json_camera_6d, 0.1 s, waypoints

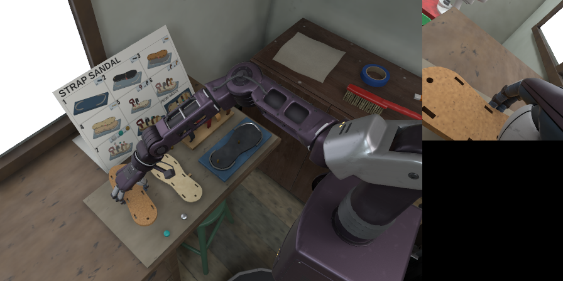R -219 151 968, -4 57 82, -84 42 -33, 58, tips 13 3 105, 20 72 105, 6 76 105, -8 33 49, -18 34 44. Base. Camera 960, 3 -58 -81
{"arm": {"position": [-0.219, 0.151, 0.968], "rotation": [0.534, 0.706, -0.466, -0.844, 0.419, -0.334], "gripper": 0.058, "thumb": [0.013, 0.003, 0.105], "index": [0.020, 0.072, 0.105], "middle": [0.006, 0.076, 0.105], "ring": [-0.008, 0.033, 0.049], "little": [-0.018, 0.034, 0.044]}, "base": [0.000, 0.000, 0.000]}

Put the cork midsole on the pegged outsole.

{"arm": {"position": [-0.174, 0.122, 0.977], "rotation": [0.372, 0.761, -0.532, -0.928, 0.290, -0.234], "gripper": 0.044, "thumb": [0.015, 0.029, 0.102], "index": [0.019, 0.059, 0.104], "middle": [0.005, 0.062, 0.103], "ring": [-0.008, 0.034, 0.049], "little": [-0.018, 0.035, 0.043]}, "base": [0.000, 0.000, 0.000]}
